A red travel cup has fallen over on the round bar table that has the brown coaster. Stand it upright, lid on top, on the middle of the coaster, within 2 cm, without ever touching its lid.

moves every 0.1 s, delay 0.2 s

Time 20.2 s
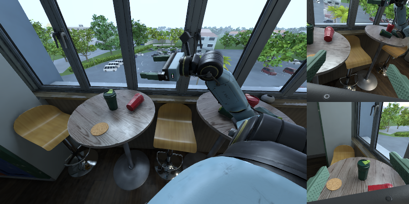C536 R495533352411514543539474588110e595578316 L420552261561523576578501437110e404598177

hold
R499500505498502500500
R497500513495504500497
R494502518491507500500
R492505518488510499500
R491508516486511499500
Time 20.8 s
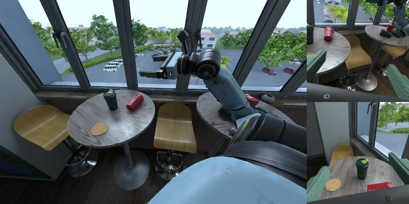C536 R494533355413516546542478588107e595576318 L420552261561523576578501437110e404598177

R491511515486512499497
R492514517486512499500
R492515519486511500500
R491516521486512500500
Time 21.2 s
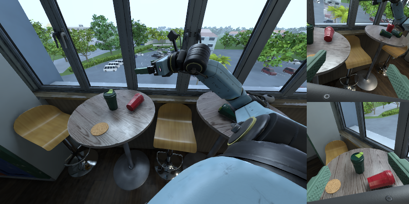C536 R490537363422528556557495582104e594565325 L420552261561523576578501437110e404598177

R491518522486512499497
R491520521486511499500
R490521521486511500500
R490522520486512500500
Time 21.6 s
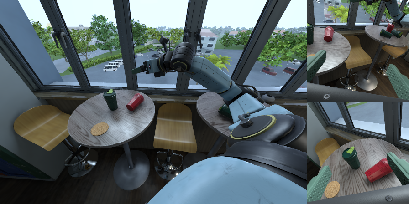C536 R486544372433542561570512570101e588559331 L420552261561523576578501437110e404598177

R490523520486512499497
R490524520486511499500
R491525520486511499500
R491525519486512500500
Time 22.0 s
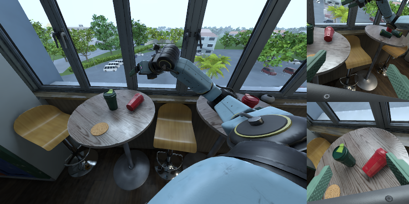C536 R481554381444555561581524553098e575565336 L420552261561523576578501437110e404598177

R491525518486512500497
R491525517486511499500
R491525516486511499500
R492525516486512500500
